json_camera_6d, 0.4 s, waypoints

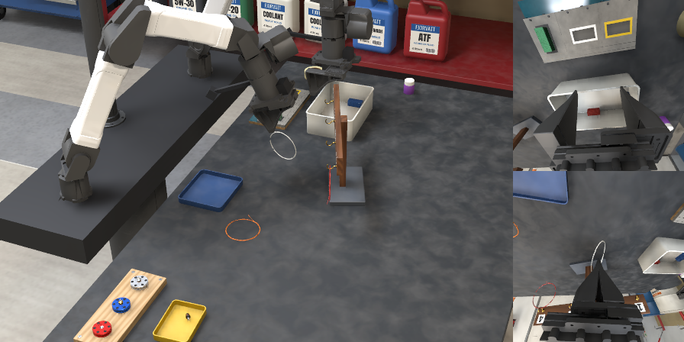R 30 -96 1938, 42 76 49, 31 -63 71, 0. L 158 -220 2184, 7 85 53, 45 -50 74, 75. Camera 1133, -4 -83 -56
{"right": {"position": [0.030, -0.096, 1.938], "rotation": [-0.851, 0.144, 0.505, 0.313, -0.633, 0.708], "gripper": 0.000}, "left": {"position": [0.158, -0.220, 2.184], "rotation": [-0.888, -0.188, 0.420, 0.454, -0.497, 0.739], "gripper": 0.075}}

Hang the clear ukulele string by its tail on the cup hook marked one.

{"right": {"position": [0.058, -0.155, 1.946], "rotation": [-0.594, -0.049, 0.803, 0.589, -0.707, 0.392], "gripper": 0.000}, "left": {"position": [0.158, -0.220, 2.184], "rotation": [-0.888, -0.188, 0.419, 0.454, -0.497, 0.740], "gripper": 0.075}}
